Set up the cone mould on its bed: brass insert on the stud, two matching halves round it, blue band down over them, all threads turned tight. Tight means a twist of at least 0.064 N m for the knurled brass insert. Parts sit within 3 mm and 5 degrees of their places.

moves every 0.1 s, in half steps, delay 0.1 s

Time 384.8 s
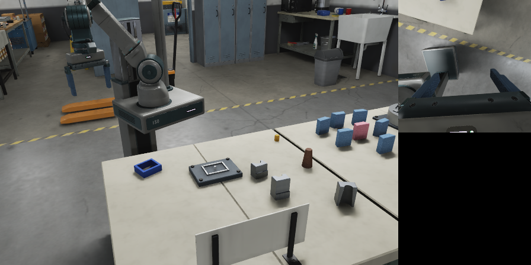C525 R407578510499600500423500437110e387507595

hold
B504500498
B513500493
B527500485
B540499477
B551499470
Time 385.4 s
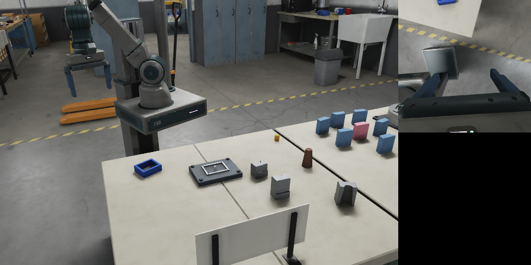C525 R408578506500600500421500439110e390507592

B559498466
B565498464
B567498463
R498500499 B566498464
B562498466
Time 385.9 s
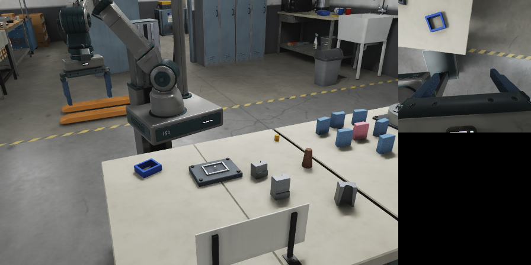C525 R413578484499600500414500449110e405507573

B556498469
B546499475
B534499482
R501500503 B520499489
hold
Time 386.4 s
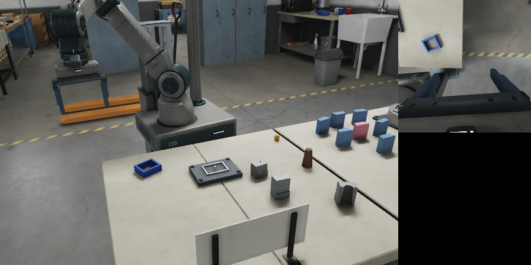C525 R415578467499600500410500457110e416507555

hold
hold
hold
hold
hold
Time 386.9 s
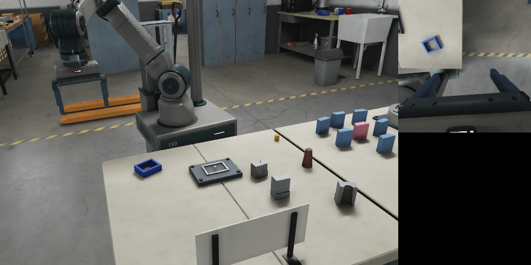C525 R415578466499600500409500457110e417507554

B500500500
R503500499
R507498498500498500500
R516496497502494501500e511492493
R527494497503492499500e521486490
R540492495504488499500e526480486
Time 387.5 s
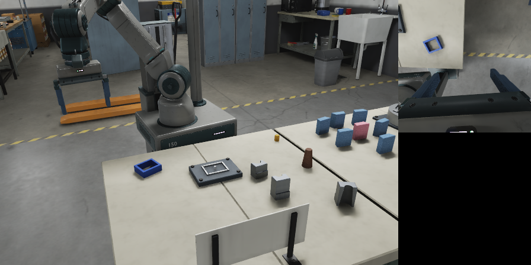C525 R417577466499600501411500455110e417507553

R551490495504486499500e534478483
R560488494506482500500e542474479
R572486496507480498500e551472478
R582486498507476498500e558468476
R590488499508474496500e568468476
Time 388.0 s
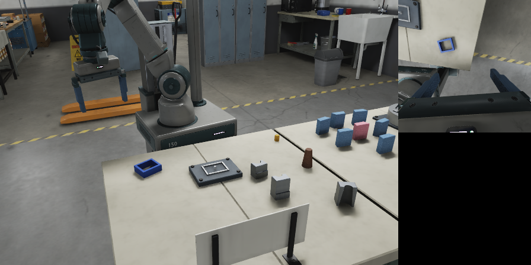C525 R432574465500600506418503443110e427501548

R599490502510472497500e577468477
R607492505510472497500e585470478
R614492510509470499500e592470480
R619496513510470497500e599474485
R624500517510468497500e606478490
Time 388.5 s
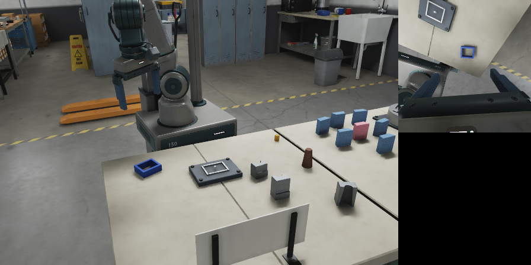C525 R459572466499599514436510424110e447492543

R628504523508468496500e612484496
R630508528508468496500e618490505
R630516535508468495500e622498510
R631520539508468495500e623504519
R627524544506468496500e622512527
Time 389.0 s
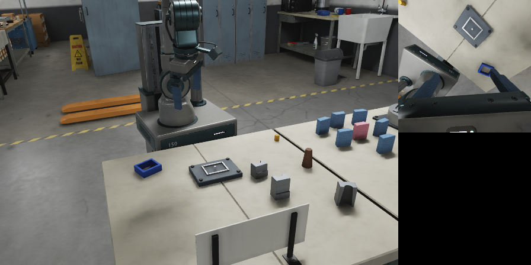C525 R492575473497598521460518410110e477489543

R623530547504468495500e620520538
R619536552502468494500e616528544
R612540554500470494500e611536551
R608544554500470494500e605544557
R600548553498470493500e600550560
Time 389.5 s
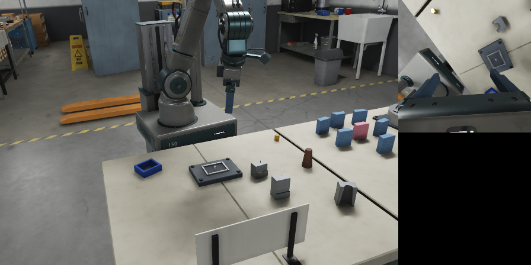C525 R523583486494597522487521403110e508495553

R593552553498470493500e591556565
R585552552496472494500e582560568
R577552552494472494500e570564570
R569552549492474493500e561566571
R562552546492474493500e554568569
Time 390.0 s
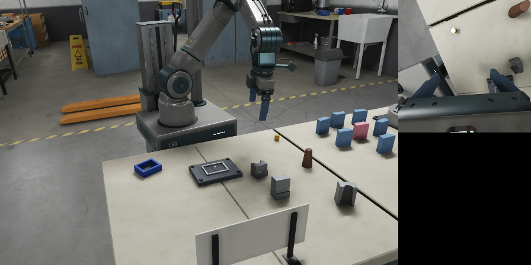C525 R546597499494598516514517403110e531510570

R557550542492474493500e544568565
R550548537492476493500e538566561
R543544535492478493500e530564558
R538540531491478495500e523560553
R533536527491480495500e517556547
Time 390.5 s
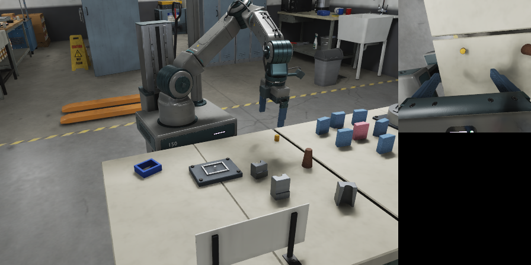C525 R559609509497600508536509407110e542527586

R526532522493482495500e513552541
R521528518493484495500e509546535
R518524515495488496500e506538530
R515520512494490498500e504530523
R512514509496492499500e505524517
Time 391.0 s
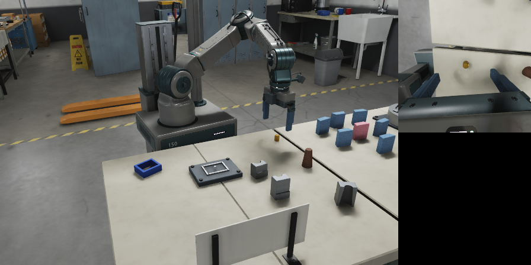C525 R565617514499600502549502413110e545540597

R508508507498494499500e502516511
R503504503
hold
hold
hold
R497510497500500500460
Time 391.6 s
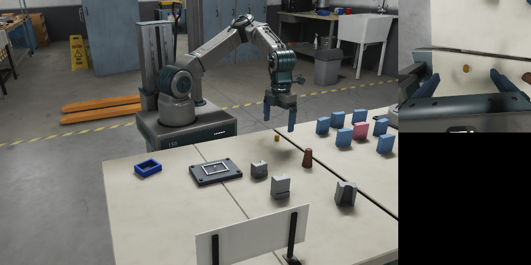C525 R567618515500600500552500415110e546543599

R496522494501500498460
R496540492499500497460
R496552492498500499471e517528494
R498548495e517530495
R499534497500500500500e512520496
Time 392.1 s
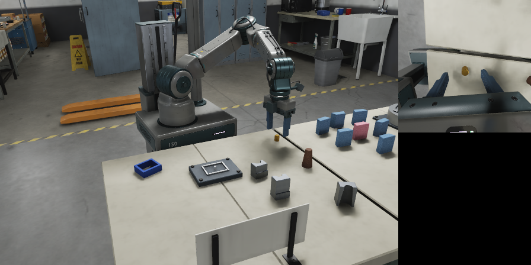C525 R566626514500600500552500415070e548546598

R500516500
hold
R500500500
hold
hold
hold
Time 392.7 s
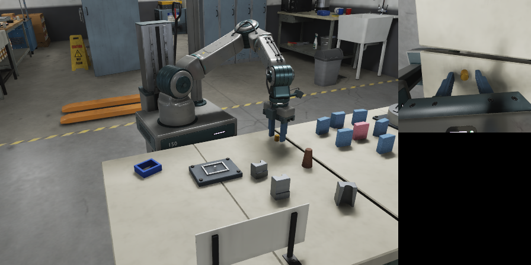C525 R566630514500600500552500415045e550549598

R500500500500500500460
R500500500500500500460
R500500500500500500469
hold
R500494500
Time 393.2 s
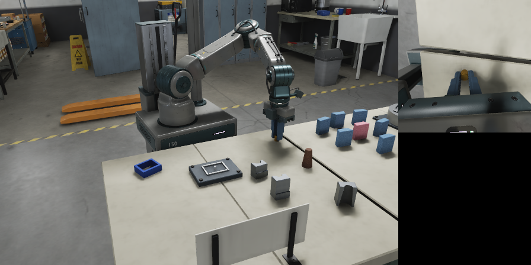C525 R566630514500600500552500415016e550549598

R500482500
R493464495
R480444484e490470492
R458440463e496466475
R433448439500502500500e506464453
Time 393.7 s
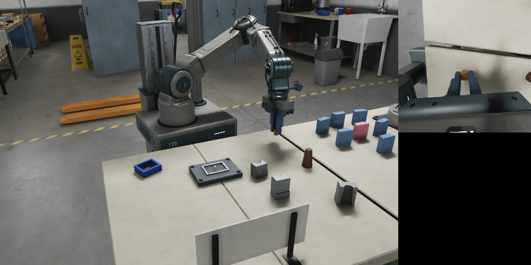C525 R564622512501600500552499415016e548545597

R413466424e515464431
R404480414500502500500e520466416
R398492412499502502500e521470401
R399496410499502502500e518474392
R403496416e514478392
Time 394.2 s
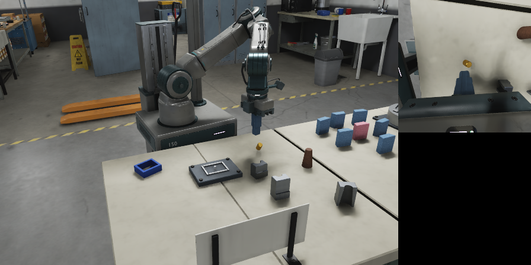C525 R541615492500600500551500414000e551536579

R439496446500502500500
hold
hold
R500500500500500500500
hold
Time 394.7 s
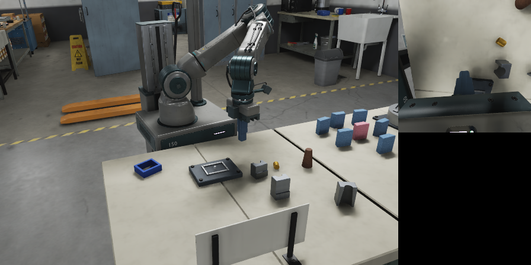C525 R530615483501600500550500413000e553532564

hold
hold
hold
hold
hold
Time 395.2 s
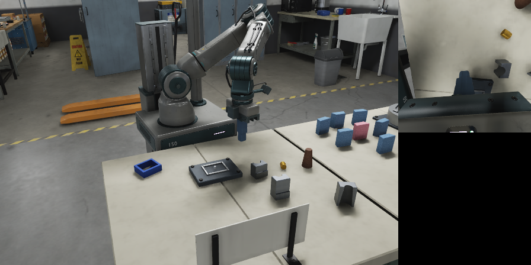C525 R530615482501600501550500413000e553532563

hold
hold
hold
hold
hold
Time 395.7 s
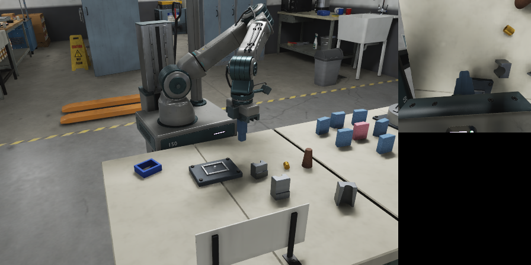C525 R530615482501600501550500413000e553532563

hold
hold
R508498495501494496540
R520496486505484493500
R540494472509470486500
R557494461515456482500e486474427
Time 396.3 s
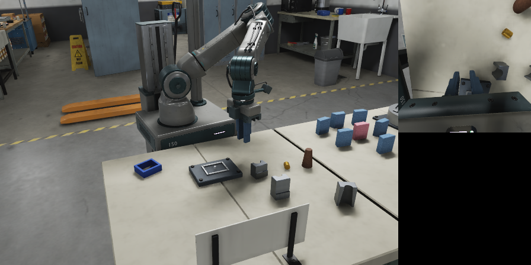C525 R532614481503600502554500416036e552530561

R571494451521444478500e486480403
R576496449525438477500e489494390
R579502448529436479500e494512383
R574512450530436481500
R566524454528440487500e490536381
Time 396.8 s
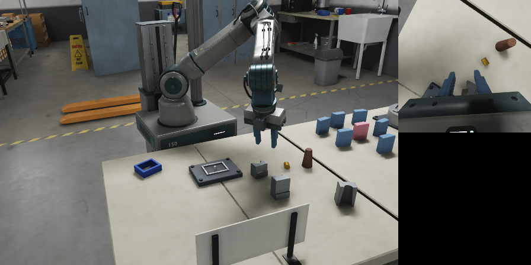C525 R549613469513596526587501451040e550528537

R555528460527448491500e484534392
R539522474519462494500e483528417
R523516483512478496500e489520447
R509508493505490498500e496512477
Re499504491
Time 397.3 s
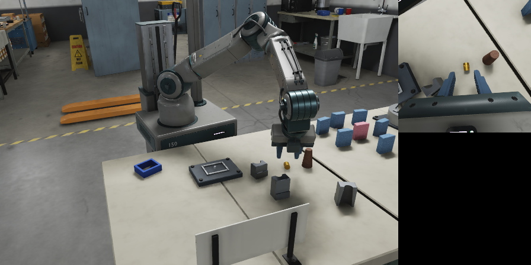C525 R562619461505587549599500489040e547536513

R500500500500500500500
hold
R499502502500500500496
R500512506e494494498
R504524512e489490494
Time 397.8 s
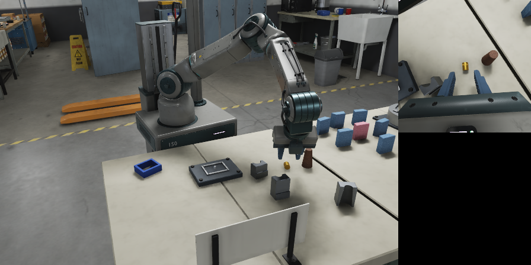C525 R562619460505587550600500490040e546536512

R506536519e489488494
R504542523500502500500e491490495
R503540522e489490494
R502530518e488490491
R502516511e491492495
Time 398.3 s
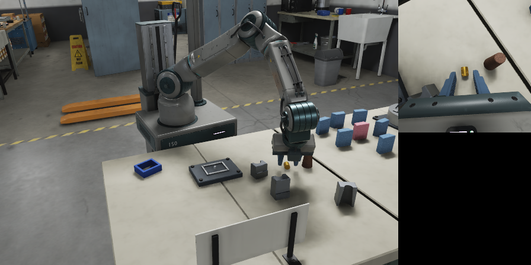C525 R563628465505587550599500489036e544534511

hold
hold
hold
R500502500500500500464
Re492496493
hold
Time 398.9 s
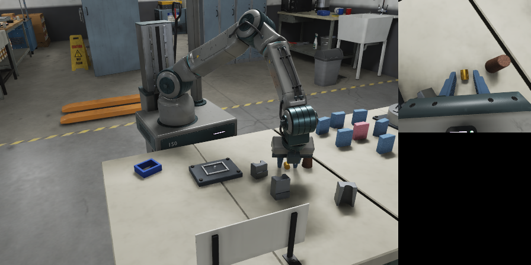C525 R563631466505587550599500490021e543533510

R498498499
R500486500e488488498
R500470500497502501500
R496448501482510502500
R492438505462518505500
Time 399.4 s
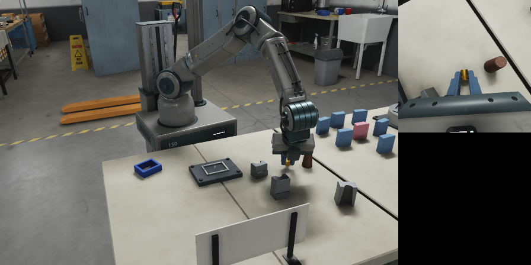C525 R563627466505587548599501488016e540530510

R483452517442528513500
R474478525429536519500
R468498529425540526500e487446653
R463502531424540532500e497472644
R460504532427540537500e520510644
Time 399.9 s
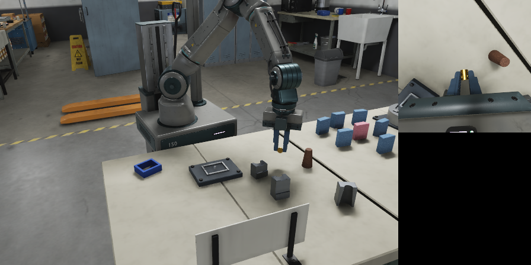C525 R557619471497600494592501460016e534511539

R462502533429540542500e557564664
R462502535433538548500e585624676
R462500535437538551500e590668669
R463514531441536551500e580694636
R469532527450534550500e567698590
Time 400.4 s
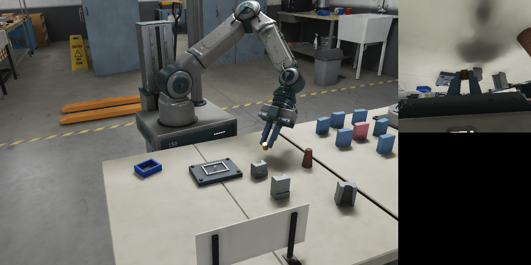C525 R548619480452572450573501431016e548530579

R480542518468524535500
R491538507486510516500
R496522501
R498510499
hold
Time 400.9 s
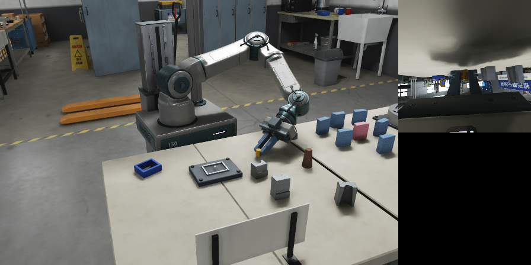C525 R544627483433550445563500422016e557561591

hold
R500500500
R500504500
R500508500
R500512500
R500512500
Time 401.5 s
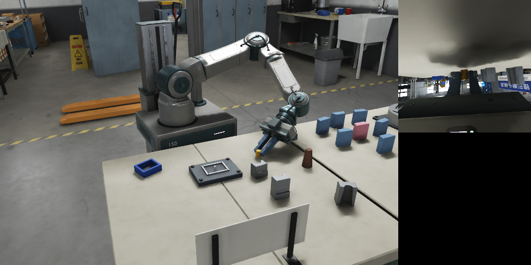C525 R544628483433550445563500422016e558561591

R500512500
R500512500
R500500500
hold
hold
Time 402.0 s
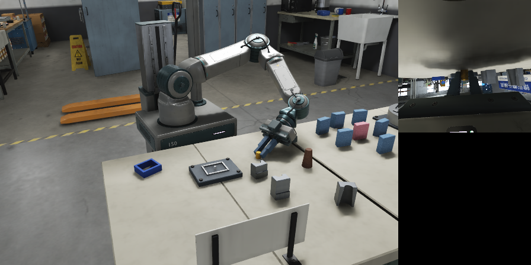C525 R544630483432549445563500422016e558562591

hold
hold
hold
R499500497500502500529
hold
R500500500500500500500
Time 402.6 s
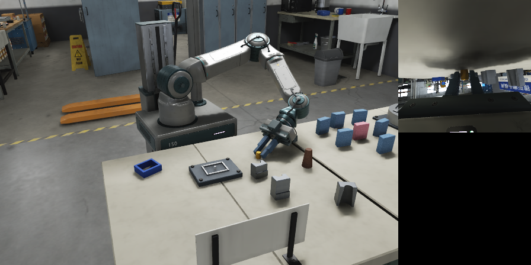C525 R544630483432550446563500422036e558561590

hold
R500498500503500497500
R499496497509500488500
R498494499517502476500
R498492499528504465500
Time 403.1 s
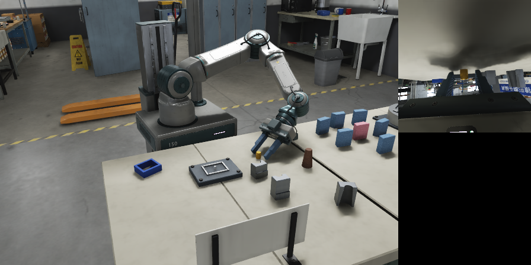C525 R544629483435556448563500422045e558558589

R500494500536504454500e464364429
R498498499541504445500
R498500499545504442500
R499504497545504442500
R501506498541504447500e412394368
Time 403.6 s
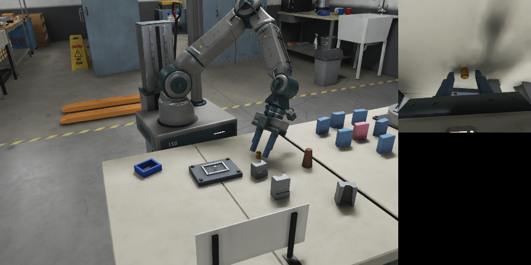C525 R544629483467591475560500420045e547524568

R500506500534504453500
R502504501526502463500
R500502500517502476500
R500500500509502486500
hold
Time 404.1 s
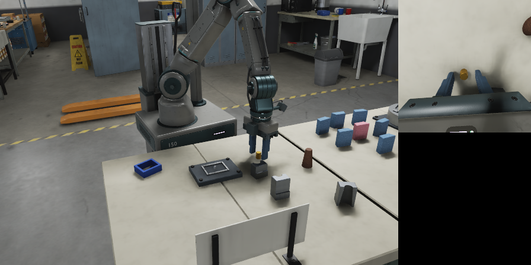C525 R544630483498600499557500418045e529507541

hold
hold
hold
Re514508509
Re529518525
